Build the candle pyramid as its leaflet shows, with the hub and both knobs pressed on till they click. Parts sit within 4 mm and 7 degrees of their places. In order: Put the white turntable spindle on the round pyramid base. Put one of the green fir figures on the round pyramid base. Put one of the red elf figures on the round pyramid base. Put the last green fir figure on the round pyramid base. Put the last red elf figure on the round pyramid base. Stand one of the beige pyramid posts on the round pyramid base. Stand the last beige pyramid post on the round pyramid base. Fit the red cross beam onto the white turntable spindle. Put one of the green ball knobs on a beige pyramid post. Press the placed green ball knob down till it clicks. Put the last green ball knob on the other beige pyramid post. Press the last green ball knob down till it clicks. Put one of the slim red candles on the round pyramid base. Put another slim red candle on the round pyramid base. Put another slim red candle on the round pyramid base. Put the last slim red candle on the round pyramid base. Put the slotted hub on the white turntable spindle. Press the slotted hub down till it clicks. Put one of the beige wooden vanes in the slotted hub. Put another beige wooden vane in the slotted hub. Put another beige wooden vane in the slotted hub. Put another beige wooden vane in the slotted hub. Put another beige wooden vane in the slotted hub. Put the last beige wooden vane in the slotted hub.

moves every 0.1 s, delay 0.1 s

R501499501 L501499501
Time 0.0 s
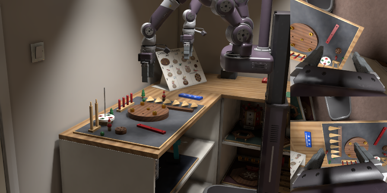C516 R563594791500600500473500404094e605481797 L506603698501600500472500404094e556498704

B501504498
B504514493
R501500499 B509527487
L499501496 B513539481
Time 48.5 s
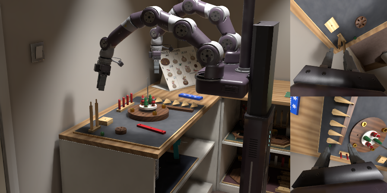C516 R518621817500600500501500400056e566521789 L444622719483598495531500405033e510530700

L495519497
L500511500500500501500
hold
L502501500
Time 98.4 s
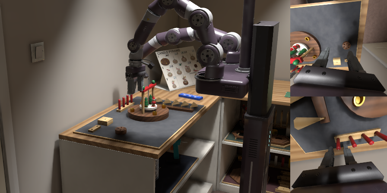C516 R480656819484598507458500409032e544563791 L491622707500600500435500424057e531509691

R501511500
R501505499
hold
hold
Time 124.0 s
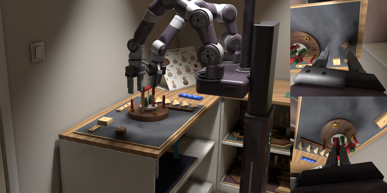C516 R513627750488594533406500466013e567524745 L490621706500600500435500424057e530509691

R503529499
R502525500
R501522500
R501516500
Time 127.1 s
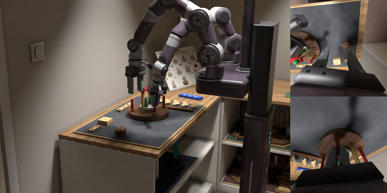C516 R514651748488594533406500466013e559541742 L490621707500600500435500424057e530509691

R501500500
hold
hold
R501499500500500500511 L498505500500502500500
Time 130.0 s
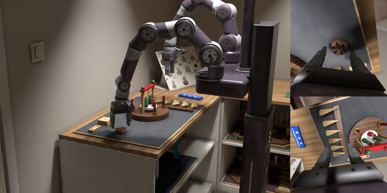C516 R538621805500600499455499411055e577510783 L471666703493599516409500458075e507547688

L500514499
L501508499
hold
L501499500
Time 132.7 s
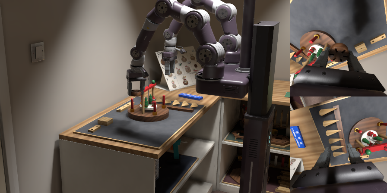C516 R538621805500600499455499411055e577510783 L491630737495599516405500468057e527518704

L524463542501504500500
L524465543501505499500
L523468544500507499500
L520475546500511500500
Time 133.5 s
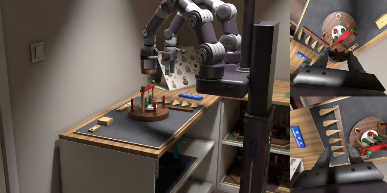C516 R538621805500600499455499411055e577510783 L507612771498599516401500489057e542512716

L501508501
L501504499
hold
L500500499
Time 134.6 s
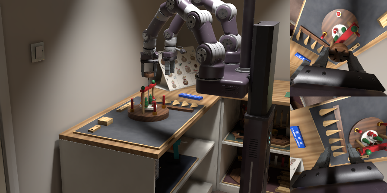C516 R538621805500600499455499411055e577510783 L507616772498599517401500489057e541515719

hold
hold
hold
L500500500500501500500
L500501500
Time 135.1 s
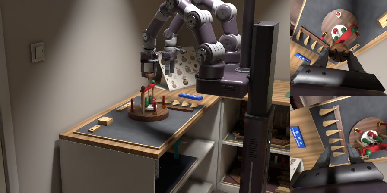C516 R538621805500600499455499411055e577510783 L507616771498599517401500489057e541515719

L500503499500501500500
L500504499
L500504499
L501504499
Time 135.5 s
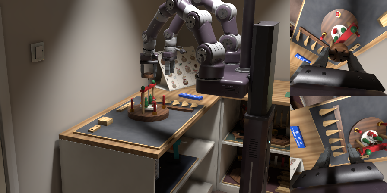C516 R538621805500600499455499411055e577510783 L507617772499599517400500491057e540516719

L501505499
L501505499
L500504499
L500504499
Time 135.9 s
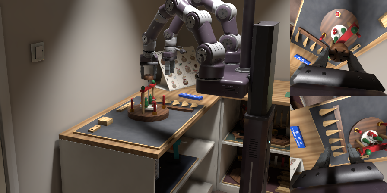C516 R538621805500600499455499411055e577510783 L507620772499599517400500491057e539517720

L501503499
hold
hold
hold
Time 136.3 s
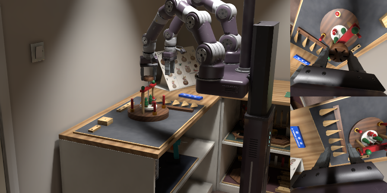C516 R538621805500600499455499411055e577510783 L507621772499599517400500491057e539518721

L500499499500500500511
hold
hold
hold
L501496499
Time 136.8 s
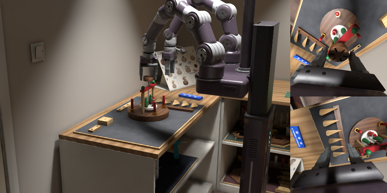C516 R538621805500600499455499411055e577510783 L507621772499599517400500491068e539518721

L501490500
L501486502
L501485503
L501489503
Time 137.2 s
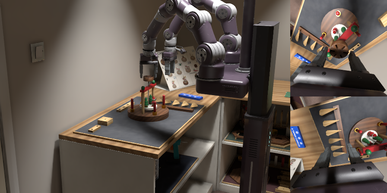C516 R538621805500600499455499411055e577510783 L507617773499599517400500491068e540517720

hold
hold
L500499499
L500499499500500500460
L500499499500500500460
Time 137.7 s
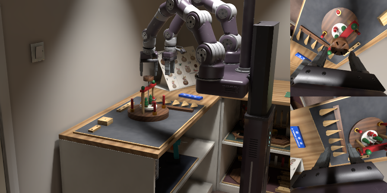C516 R538621805500600499455499411055e577510783 L507616773499599517400500491068e540516720

L501499499500500500460
L501499499500500500470
hold
hold
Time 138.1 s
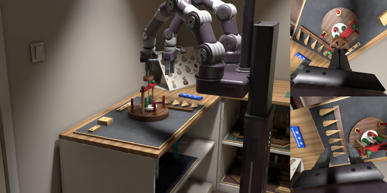C516 R538621805500600499455499411055e577510783 L507615773499599516400500491000e540516720

L500501498
L500506498
L501508499
L501510499
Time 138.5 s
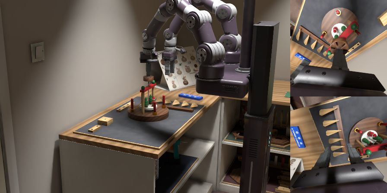C516 R538621805500600499455499411055e577510783 L506616773499599517400500491000e540516720

L501512498500500500500
L501514498
L501515498
hold
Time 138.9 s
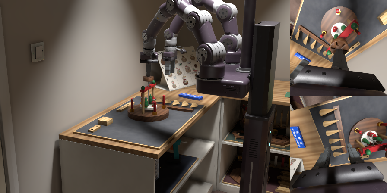C516 R538620805500600499455499411055e577510783 L506616774498598517400499491000e540517720

L501513497
L502508497
L501503498
L501498499
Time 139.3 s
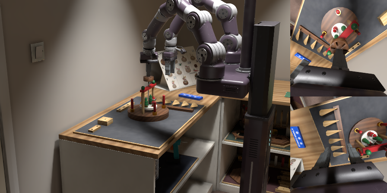C516 R538621805500600499455499411055e577511783 L507616773498599517400500491000e540517720

L501496499
hold
L502497498
hold
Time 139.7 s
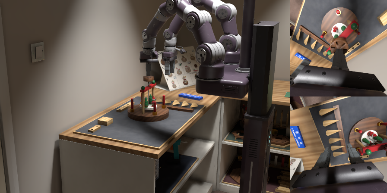C516 R538621805500600499455499411055e577510783 L507616773499599517400500491000e540516720

L500499499
hold
hold
L500500499
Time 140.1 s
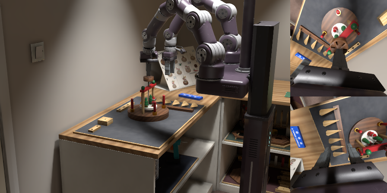C516 R538621805500600499455499411055e577510783 L507616773499599517400500491000e540516720

hold
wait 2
R507497500 L501491500
R516493502 L505485501500500500510
R530489504 L521488506501501500507
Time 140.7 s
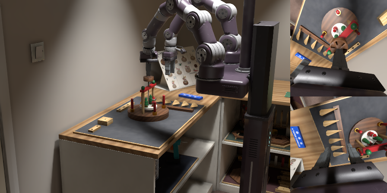C516 R539620805500600499455499411055e578510783 L506615774499599517400500491000e541515719

R542486507 L535497513502503500503
R550484509 L539515520503509500500
R554483509 L536531525504514500505
R554483509 L533540527506517499500
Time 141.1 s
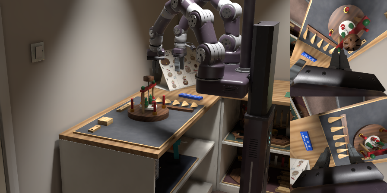C516 R555615808499600499455499411055e590504781 L518614779499598519400500497006e546514721

R551483509e529484491 L532541528507518499504
R545485507501500498500 L532541527507518499500
R537488505 L532541526506518499500
R527492503 L529543523506516499500
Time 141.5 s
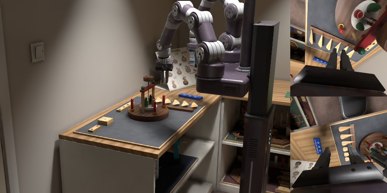C516 R576608813499600500455499411055e603497777 L532632791506596526403500523015e548526732

R517494502 L525543520505514498503
R509496500 L517540513504510498500
R503498499 L509535507503505499500
L503526503502502500500
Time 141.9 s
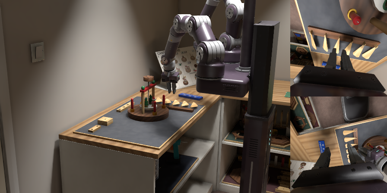C516 R585606814500600500455500411055e607496774 L543650800514595529409501542018e550542740

L501517500
L500508499
L500502499
hold
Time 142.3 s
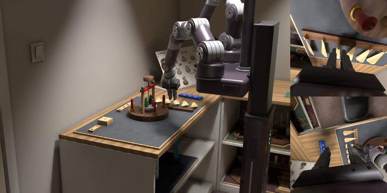C516 R585606814500600500455500411055e607496774 L544658801515594530410500544018e550550742

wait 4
R500499498
hold
hold
hold
L501507498
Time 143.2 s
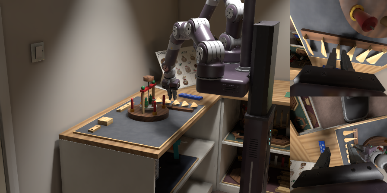C516 R584606814500600500455500411055e607496774 L544659801515594530410500544018e550550742

L501514498
L501515498
R500499499 L501512499
L501507499
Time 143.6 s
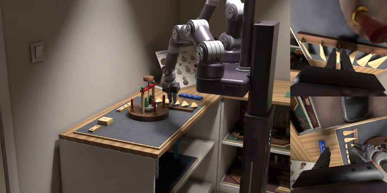C516 R584606814500600500455500411055e607496774 L544664800515594530410500544018e550554743

hold
hold
L500498499500500500482
hold
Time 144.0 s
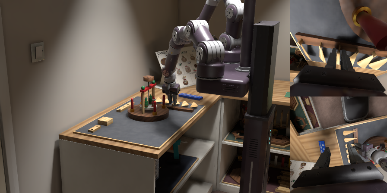C516 R584606814500600500455500411055e607496774 L544665800515594530410500544016e550556743

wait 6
L501499498
hold
hold
hold
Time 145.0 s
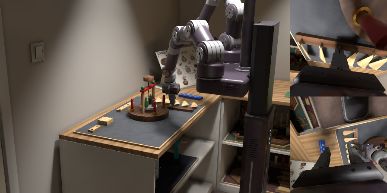C516 R584606814500600500455500411055e607496774 L544665800515594530410500544003e550556743

L500490498
L500479498
L496465495
L491453491501500500500
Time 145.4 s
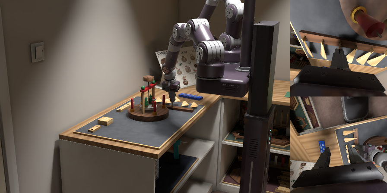C516 R584606814501600500455500411055e607496774 L544659800515594530410500543003e550552742

L482448485501499499500
L474448480501499499500
L470449478501500499500
L470449477501500499500
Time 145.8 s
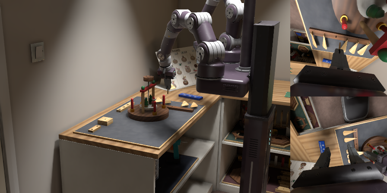C516 R584606814500600500455500411055e607496774 L535638794515593533409500542003e547534734

L470449477
L470449477501499500500
L470449477501499499500
L471451477501500499500
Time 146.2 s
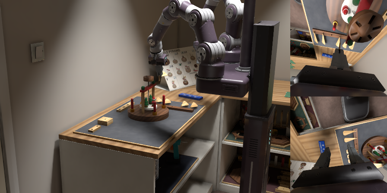C516 R584606814500600500455500411055e607496774 L522616785516592535409500541003e543520722

L472458479
L475471482500500500500
L484493489
L494513495
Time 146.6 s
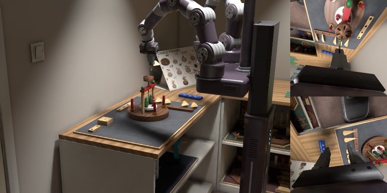C516 R584606814500600500455500411055e607496774 L511601777517592536409500541003e541512712

L498515499
L500508499
L501504499
hold
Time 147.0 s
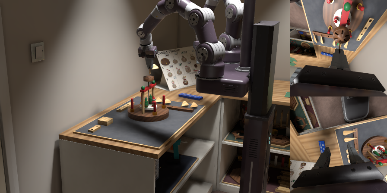C516 R584606814501600500455500411055e607496774 L510606777517592536409500541003e539514713

hold
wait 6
L500500499
L500502500500502500500
L501503500499502500500
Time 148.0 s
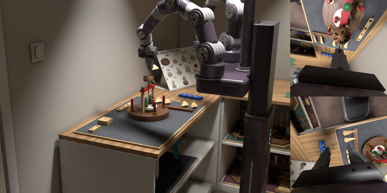C516 R584606814501600500455500411055e607496774 L510607777516592536409500541003e539514713

L501502499499501500500
L501501499
L501501499
L501501499
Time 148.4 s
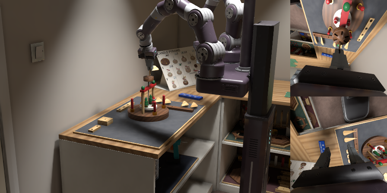C516 R584606814501600500455500411055e607496774 L510608777517592535410501543003e538515714

L500501499
L500501499
L500501498
L501501498
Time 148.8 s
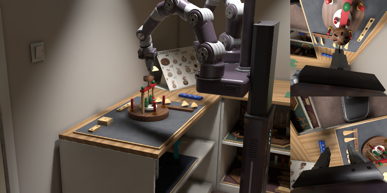C516 R584606814501600500455500411055e607496774 L510609777517592535410501543003e538516715

L501501499
L501502499
L501504499
L501504499
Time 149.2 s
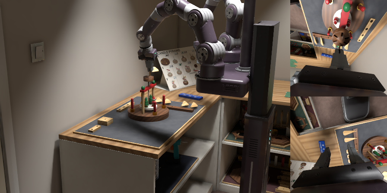C516 R584606814501600500455500411055e607496774 L510610777517592535410501543003e538516715

L500504499
L500503499
hold
hold
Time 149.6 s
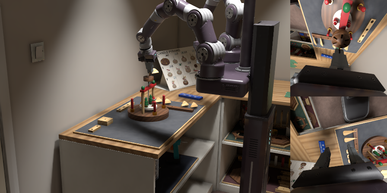C516 R584606814501600500455500411055e607496774 L510612777517592535410501543003e537518716

L501499498
hold
L501499499500500500510
L501499499500500500506
hold
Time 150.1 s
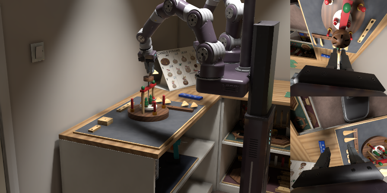C516 R584606814501600500455500411055e607496774 L510612777517592535410501543013e537518716

hold
L501495499
L502487499
L511483500499500501503
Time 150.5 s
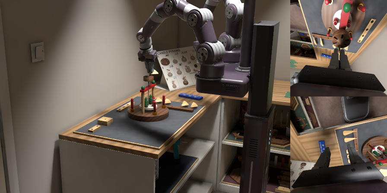C516 R584606814501600500455500411055e607496774 L510611777517592535410501543008e537517715

L529486504498500502500
L542500509497500502500
L544522512
L541539515499500500504
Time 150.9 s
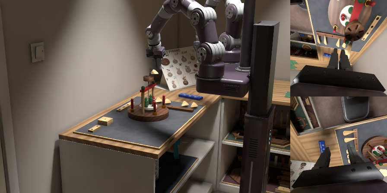C516 R585605814501600500455500411055e607496774 L523609780515594532410500543011e545513715

L538546516
L538548515
L539547515
L539546515
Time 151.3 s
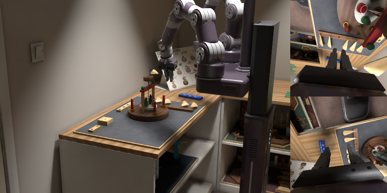C516 R584606814501600500455500411055e607496774 L540629787515594530410500543015e550521725

L538545515
L533545513501500500503
L523542508
L514535505
